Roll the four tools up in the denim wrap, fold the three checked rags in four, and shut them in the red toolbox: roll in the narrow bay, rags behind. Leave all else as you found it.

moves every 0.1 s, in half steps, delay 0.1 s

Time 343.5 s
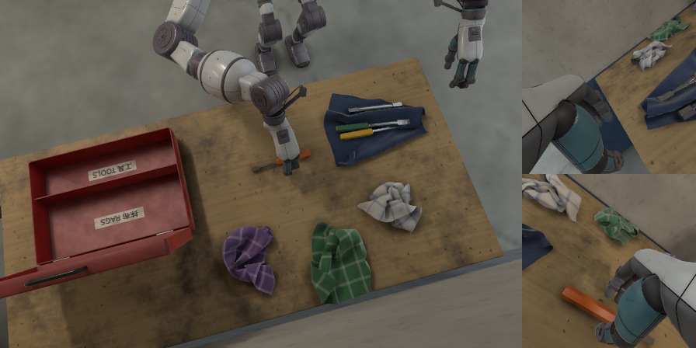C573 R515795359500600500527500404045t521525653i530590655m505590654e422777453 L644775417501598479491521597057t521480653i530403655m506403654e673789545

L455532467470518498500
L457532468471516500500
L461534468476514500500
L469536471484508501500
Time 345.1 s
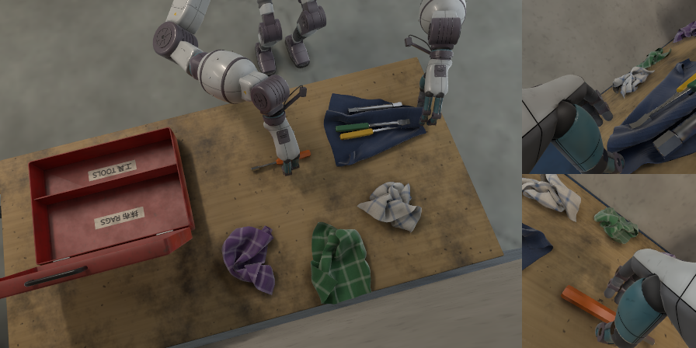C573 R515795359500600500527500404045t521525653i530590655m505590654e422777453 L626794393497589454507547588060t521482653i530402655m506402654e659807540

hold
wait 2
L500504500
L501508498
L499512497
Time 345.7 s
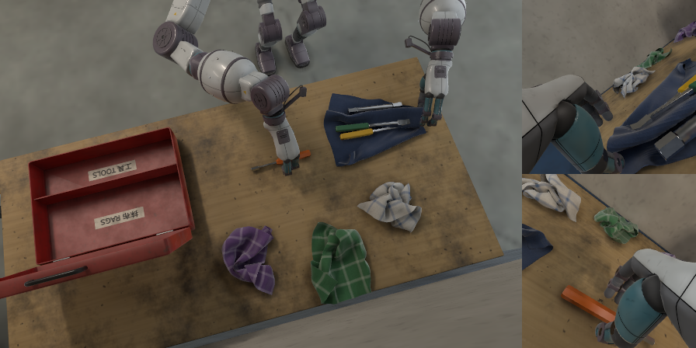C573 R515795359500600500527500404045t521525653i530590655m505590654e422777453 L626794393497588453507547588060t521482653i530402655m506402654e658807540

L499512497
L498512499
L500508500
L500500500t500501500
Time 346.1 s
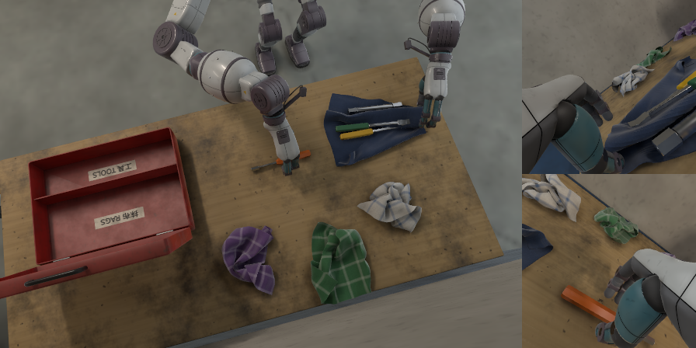C573 R515795359500600500527500404045t521525653i530590655m505590654e422777453 L626796392497588453507547588059t521481653i530402655m506402654e658807540

hold
Lt501502500
Lt500501500
hold
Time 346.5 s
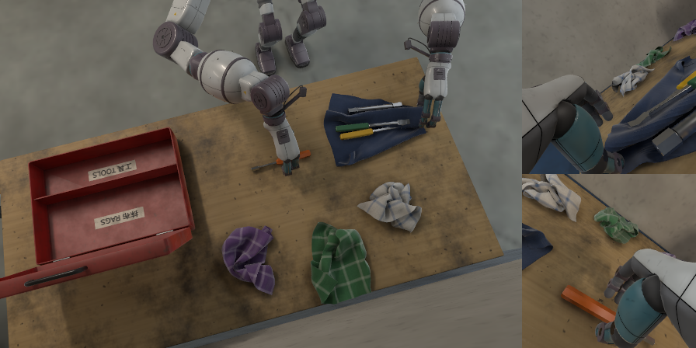C573 R515795359500600500527500404045t521525653i530590655m505590654e422777453 L626796392497588454507547588060t521482653i530402655m506402654e658807540

Lt500501500
hold
L499502504
L500504510500498500500
L500504517502496501500
L500506522502494501500
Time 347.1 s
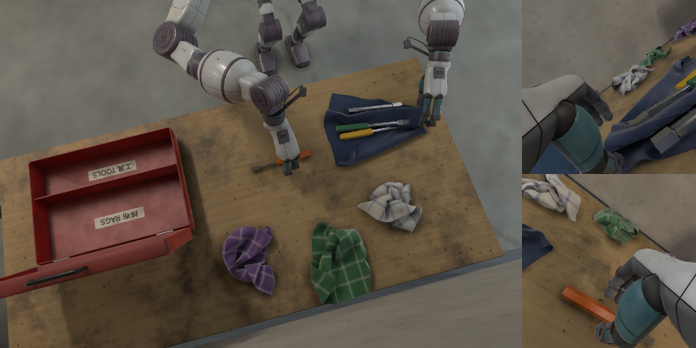C573 R515795359500600500527500404045t521525653i530590655m505590654e422777453 L626796394497589454506546588058t521481653i530402655m506402654e658808542

L499508526502494501500t500503501
L498512528503494499500t500504501
L500512529503494499500t500506501
L500514532503492499500
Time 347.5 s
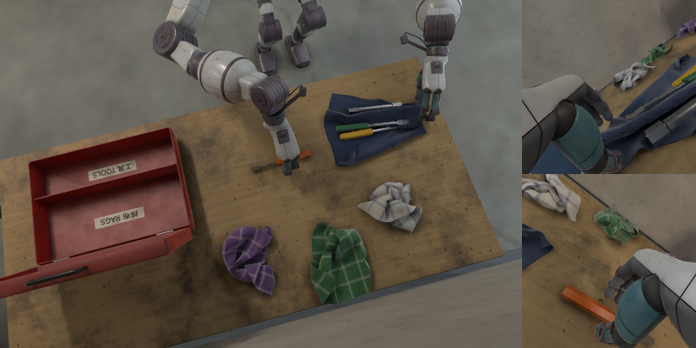C573 R515795359500600500527500404045t521525653i530590655m505590654e422777453 L626796399499589455502545589054t521476653i530402655m506402654e658810545

L501516530503492499500t500511500
L500516532504492501500t500513500
L501516530504494501500t500516501
L500518532504494501500t500518501
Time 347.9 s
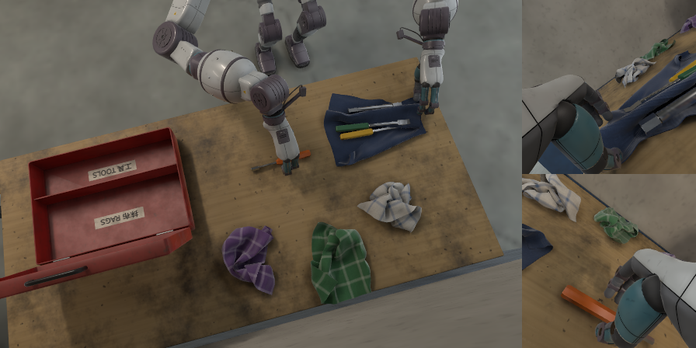C573 R515795359500600500527500404045t521525653i530590655m505590654e422777453 L626797405501590456497544590052t522474652i530402655m506402654e658811549

L498520530503494499500t500519501
L498520530503492499500t499521501
L501520527504494501500t499523501
L501520523504496501500t499525501
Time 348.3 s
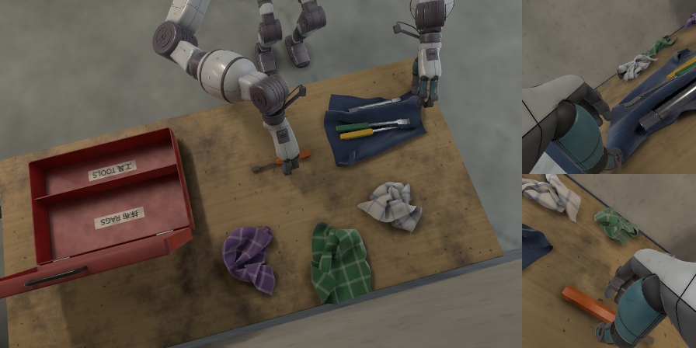C573 R515794359500600500527500404045t521525653i530590655m505590654e422777453 L626797411503590458493543590051t522474652i530402655m506402654e658813553

L500520517503498499500t498527501
L500520510501498498500t498528500
Lt498528500
L502522501t498529499
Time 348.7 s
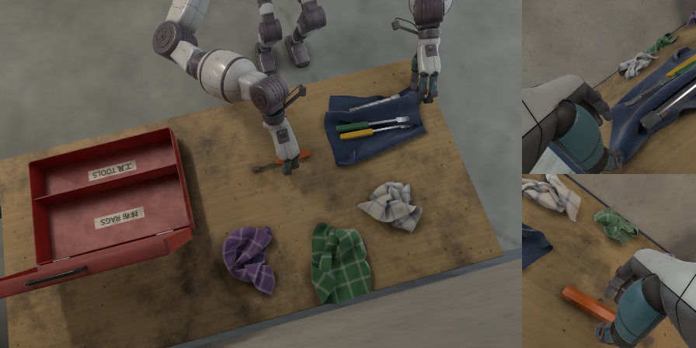C573 R515794359500600500527500404045t521525653i530590655m505590654e422777453 L626797414503591459491541591054t523476653i530402655m506402654e659813554

Lt498529499
Lt497530499
Lt497530499
Lt497529498
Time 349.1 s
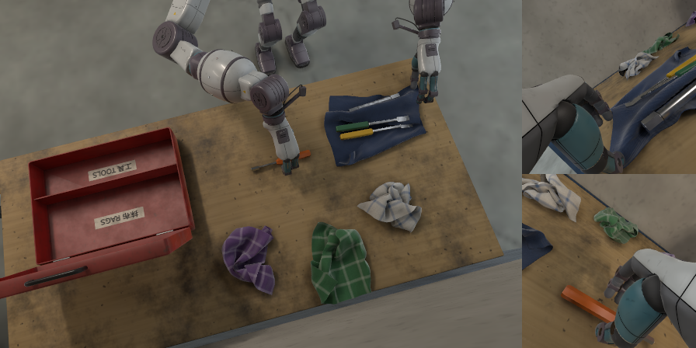C573 R515794359500600500527500404045t521525653i530590655m505590654e422777453 L626796415503591459491541591058t522480653i530402655m506402654e659813554

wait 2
Lt498524498
Lt498523498
Lt498521498
Lt498520498
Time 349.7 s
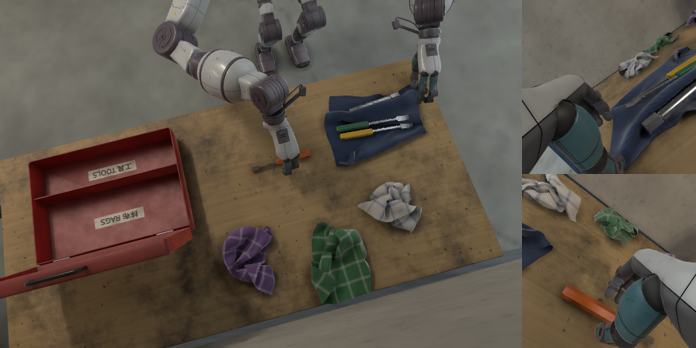C573 R515794359500600500527500404045t521525653i530590655m505590654e422777453 L626796415503591459491541591060t522483652i530402655m506402654e659813554

Lt498518498
Lt498517499
Lt499515499
Lt499512499
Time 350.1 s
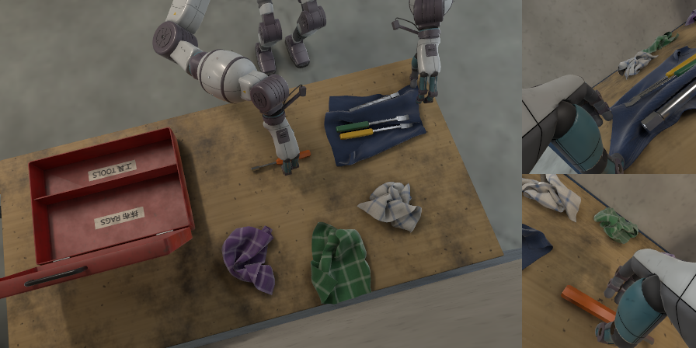C573 R515794359500600500527500404045t521525653i530590655m505590654e422777453 L626797415503591460491541591060t522483650i530402655m506402654e659813554

hold
Lt499512500
hold
hold
Lt499512501
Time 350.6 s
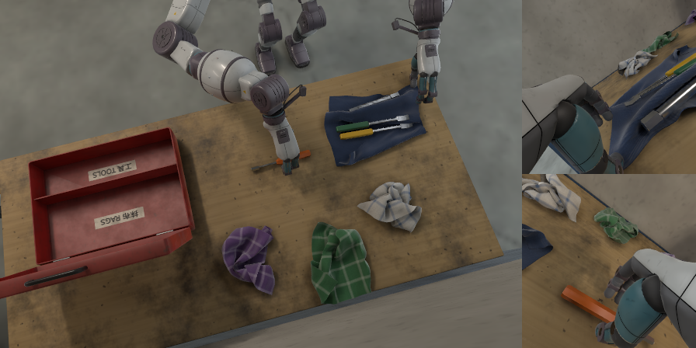C573 R515794359500600500527500404045t521525653i530590655m505590654e422777453 L626797415503591460491540591060t522482649i530402655m506402654e659813555

Lt499511501
hold
Lt499510501
hold
Lt499509502
hold
Lt499508502
hold
Lt499508501
Lt499507501
Lt499506501
Lt499505501
Lt499505501
Lt499504502
Lt499504502
Lt499504502
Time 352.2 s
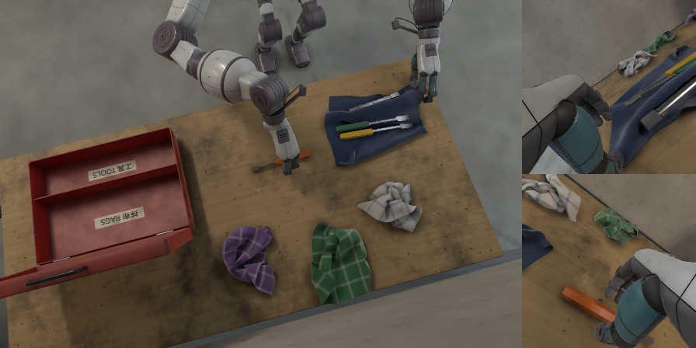C573 R515794359500600500527500404045t521525653i530590655m505590654e422777453 L626797415503592460491540591057t522479650i530402655m506402654e659813555

hold
Lt498506502
R502500497t500497500i500503500m500504500 L502518494
R502496497t500493500i500507500m500507500 L502516494t498506502
R503486499t500493500i500507500m500507500 L502514494t498507502
R504474501 L502510494t498507502
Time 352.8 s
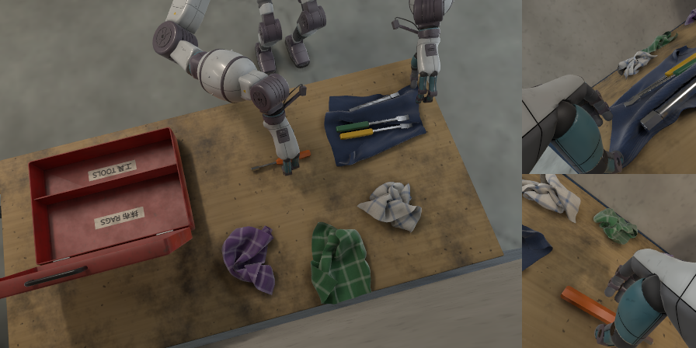C573 R515793359500600500527500404053t521521653i530595655m505595654e422777453 L625797415503592460491540591056t522479652i530402655m506402654e659813554

R512466508498500499500 L503506495t498507502
R522464518496502499500 L503502495t498507502
R535470534493502500500 L502502497t498507501
R549474546489502498500 L502502497
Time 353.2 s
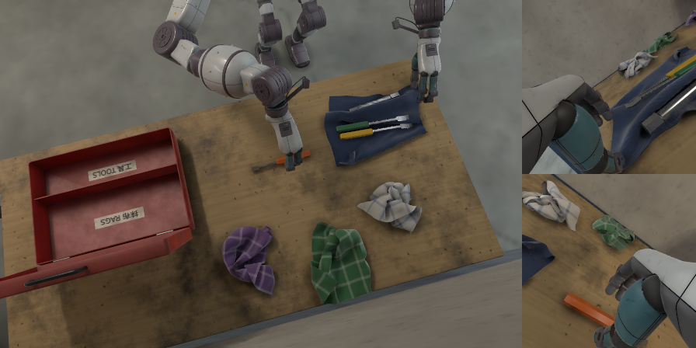C573 R517786361500600498526498404059t521518653i530598655m505598654e423775451 L625796415503591460491540591059t522481654i530402655m506402654e659812554

R556482556488504496500 L501504498
R560484561488504496500e513510499 L501504498
R563488563488504496500e517510497 L499504497
R563488563487504498500
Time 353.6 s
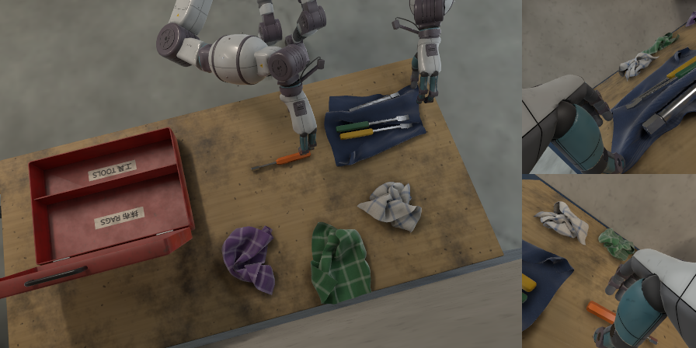C573 R529782373502599489524489404059t521518653i530598655m505598654e425777451 L625796414503591459491541591061t521483654i530402655m506402654e659813554

R563492563487504498500 L501502496
R563496560485504497500
R561504556485504497500 L501504496t499503499
R560510554485504497500e536524498 L501504496
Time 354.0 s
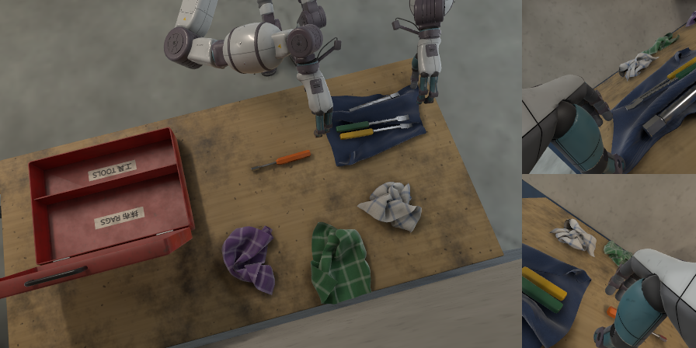C573 R542781385504598478521478405059t521518653i530598655m505598654e431781451 L625796414503591459491541591062t521485654i530402655m506402654e659812553

R560514551485504497500e536522498 L502504494t500501499
R561520549485504497500e540526498 L500502493
R557524547485502497500e540530501 L499502494t500499500
R553526544485502497500e539530503 L499502494
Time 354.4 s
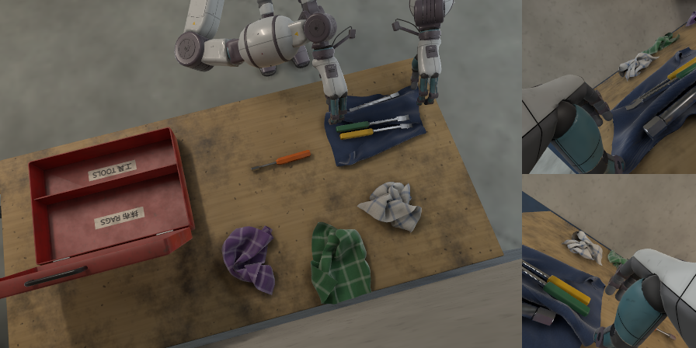C573 R554783395506594468517467407059t521518653i530598655m505598654e438786450 L625796413504591459491541591063t521485653i530402655m506402654e658812552

R544528535488502499500e534526504 L501502496t500498501
R533534526493502500500e525524505 L501502496
R523536516496502499500e516520509 Lt501499500
R514536507 L499502497t501499500
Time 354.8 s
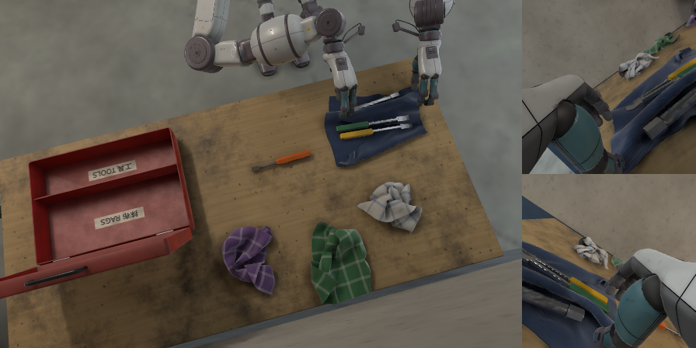C573 R562789402507592460515460410059t521518653i530598655m505598654e445791451 L625796412504591459491541591061t521483653i530402655m506402654e658813551

R509528501
R504520501
R503512502 L500502500
R502506501
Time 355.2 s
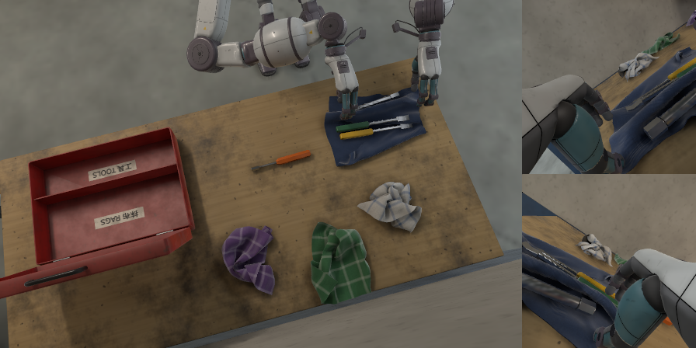C573 R564794403507591460515459410059t521518653i530598655m505598654e446794453 L625796412504591459492541591060t521482653i530402655m506402654e658812551

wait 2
Lt500501500
R500502500
R500506500 Lt501502500
R500512500
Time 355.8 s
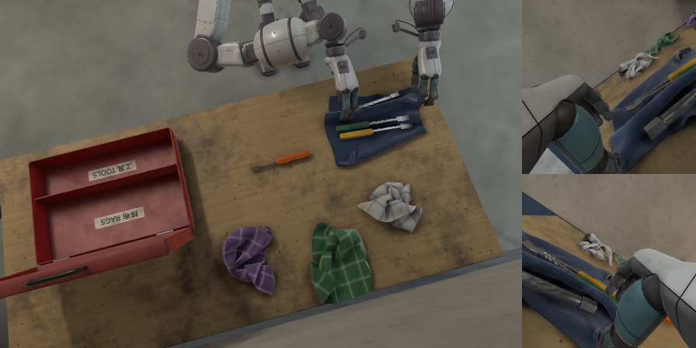C573 R564795403507591460515459410059t521518653i530598655m505598654e446795453 L625796412504591459492541591059t521482653i530402655m506402654e658812551

R500500500 L500500500
hold
Rt500498501
Lt500501500
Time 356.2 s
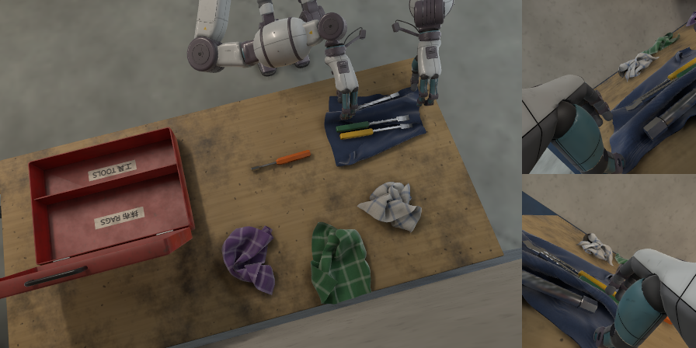C573 R564795403507592460515460410059t521518653i530598655m505598654e446795453 L625796412504591459492541591060t522482653i530402655m506402654e658813552

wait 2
R501502498
L500502500t499501500
R499504502 L499504502
R497506505t501499500 L498504506
R493506514 L496504517
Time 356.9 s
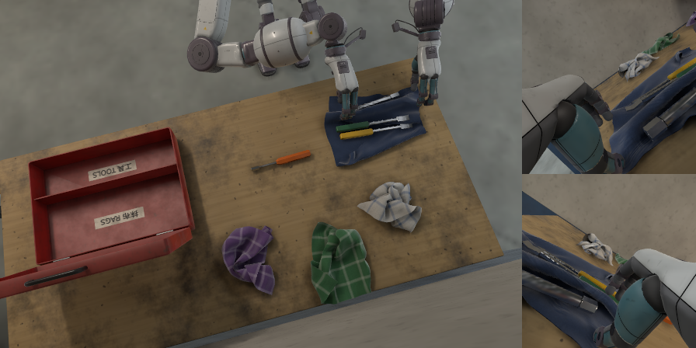C573 R564795403507591460515460410058t521519653i530598655m505598654e446795453 L625796412503591459492541591060t521482653i530402655m506402654e658813552

R489504519t500497500 L495504525
R487502525t500495500 L494504530t500502501
R487502525 L493504532
R487504525t499495500 L493504532
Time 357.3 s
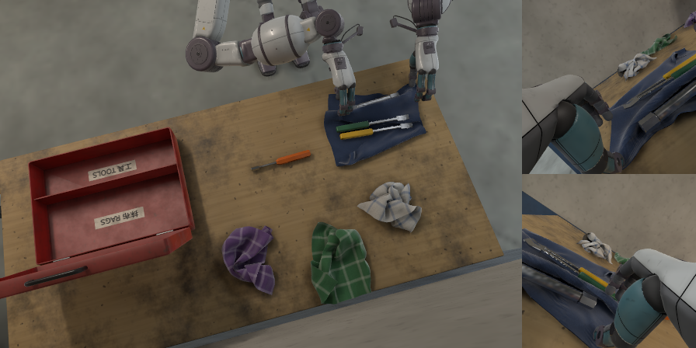C573 R562795407507591460515459410058t522520653i530598655m505598654e445796454 L624796417503591459491541591058t521480653i530402655m506402654e659813555

R487504525t499495500e485500504 L493504532t500505500
R486504524 L494502530
R486502524t499494500 L494502530t500507500
R487504525t498494500 L494504530
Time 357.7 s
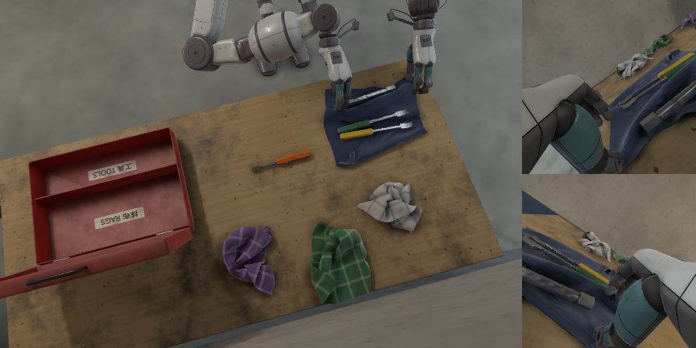C573 R559795412507591460515459410058t522519653i530598655m505598654e442797455 L622796423503591459491541591058t522480653i530402655m506402654e660814560

R489504526 L491504530
R489504524 L492504529t499506500
R489504519 L494504523
R493504514 L499504516t499507500
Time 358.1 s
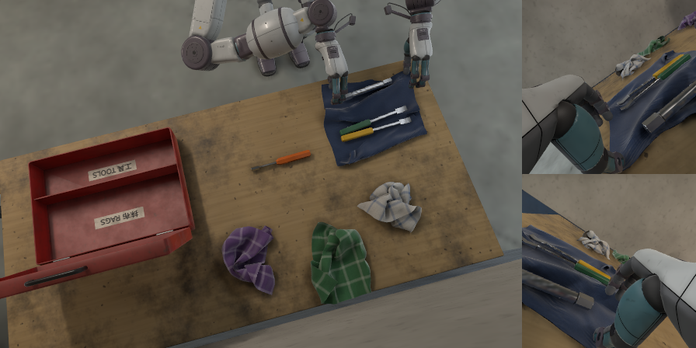C573 R556795417507591460515459410059t521518653i530598655m505598654e440798457 L621796429504591459492541591059t522481653i530402655m506402654e660814565

R494504508t499494501 L498504511
hold
R499504502 L501504503
hold
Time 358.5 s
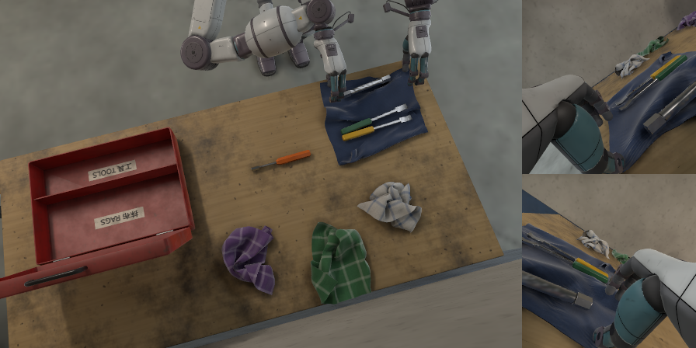C573 R556795418507591460515460410059t522518654i530598655m505598654e440798457 L620796431503591459492541591060t522482653i530402655m506402654e661814567

Lt498507500
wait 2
R500500500t499496500
R500494500t499498500i500499500m500499500
R501484498e502486489
R503472495502498501500t500501500
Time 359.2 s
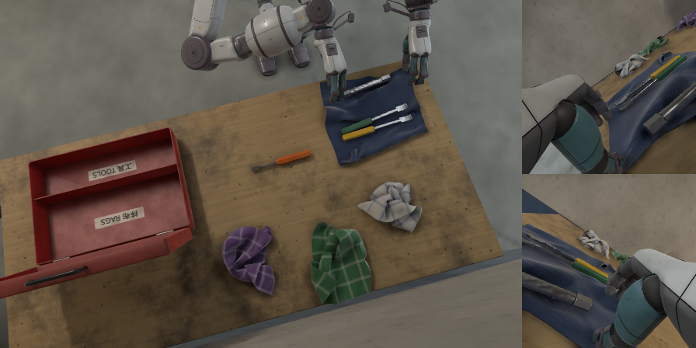C573 R556794418507592460515460410061t521516654i530598655m505598654e440798457 L620796431503591459491541591060t522482653i530402655m506402654e661814567

R512466486504498501500t500502500
R523466474509496501500
R536472459515494503500
R546478447518492505500e548472470
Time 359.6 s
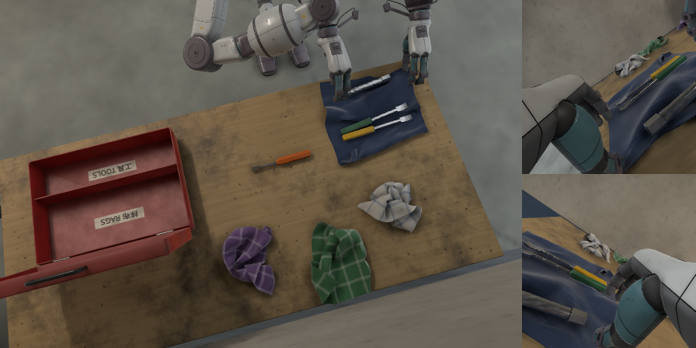C573 R559788415506593464517464408059t521518654i530597655m505597654e443795454 L620796431503591459491541591060t521482653i530402655m506402654e661814567

R551484440521490505500e552468470
R553486437521490505500e554470471
R550492438521490505500e556474475
R549502439521490505500e555476480
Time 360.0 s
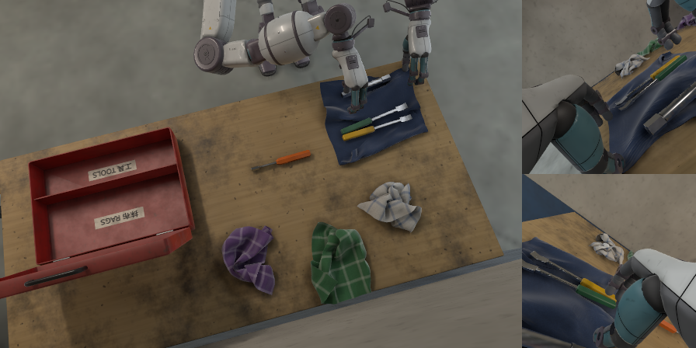C573 R570785402504598481526481405059t521518654i530597655m505597654e457787446 L620796431504591459491541591060t522482653i530402655m506402654e661814567

R547510443519492504500e552480485
R546516444518492503500e550482488 Lt498506500
R540524450517494504500
R532528457514494505500
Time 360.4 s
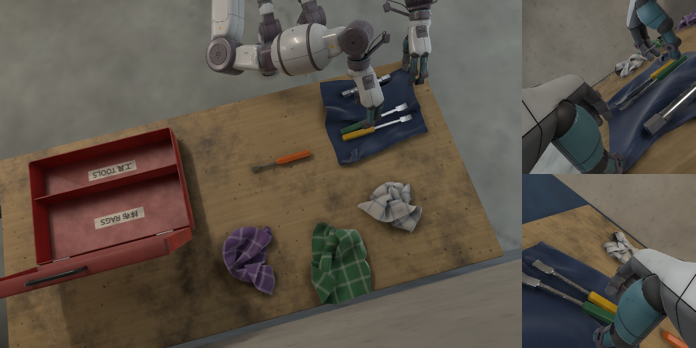C573 R578787393501600494531493405059t521518654i530597655m505597654e465784444 L620796431504591459491541591060t522483653i530402655m506402654e661814567

R523532470508496503500
R514532480504498501500
R507524490
R503516495 Lt498505500
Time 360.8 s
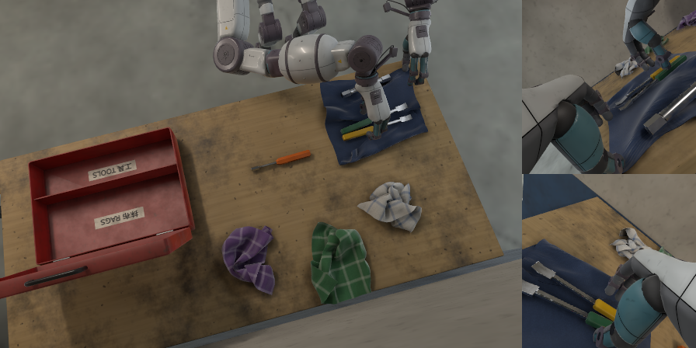C573 R583793387499600500533500406059t521518654i530597655m505597654e472783443 L620796431503591459491541591060t521483653i530402655m506402654e661814567

hold
hold
hold
R500502500
hold
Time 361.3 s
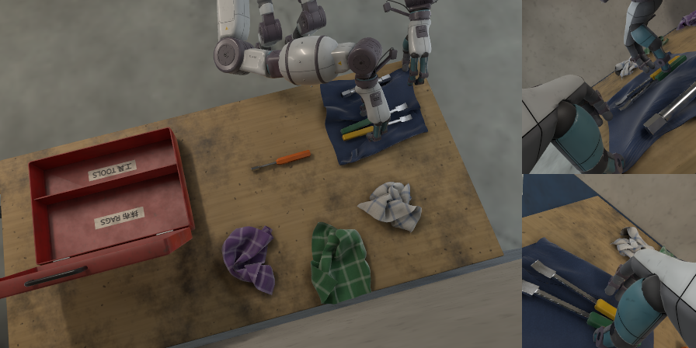C573 R583794387499600500533500406059t521518654i530597655m505597654e472784444 L620796431503591459491541591060t521482653i530402655m506402654e661814567

hold
hold
R500504500
R500508500
R500510500
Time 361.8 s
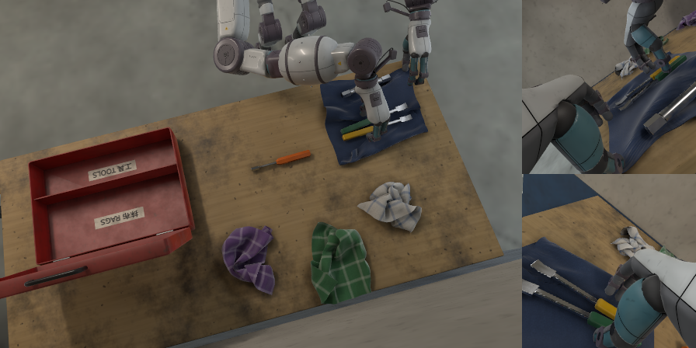C573 R583794387499600500533500406059t521518654i530597655m505597654e472784444 L620796431503591459491541591060t521482653i530402655m506402654e661814567

R501512498
R501512498
R500514500
R500512500501500498500
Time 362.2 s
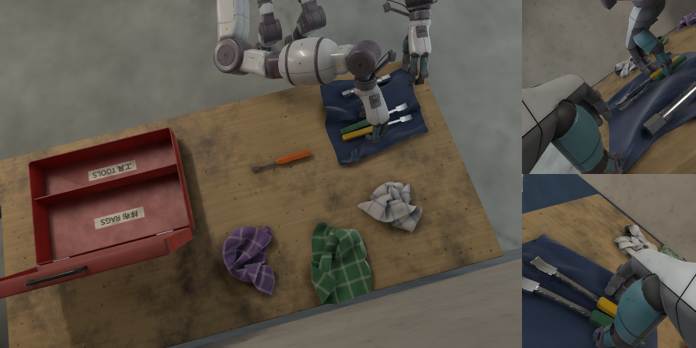C573 R583797387499600500533500406059t521518654i530597655m505597654e471785444 L620796431503591459491541591060t521482653i530402655m506402654e661814567

R500512500 Lt498504500
R500510500
R502508501
R502506501t500501499
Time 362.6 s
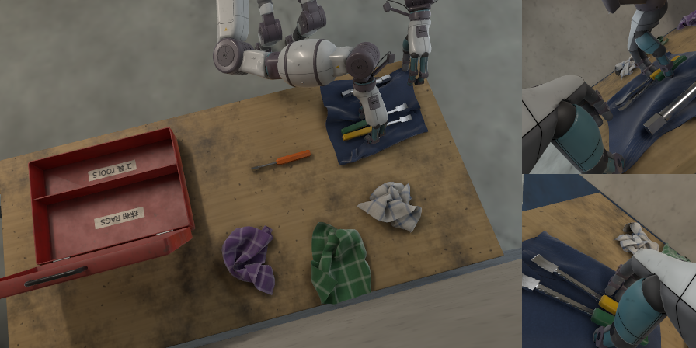C573 R583798387500600500533500406058t521518654i530597655m505597654e471787445 L620796431503591459491541591060t521482653i530402655m506402654e661814567

R500500500 L500500500
hold
Ri501500500
hold
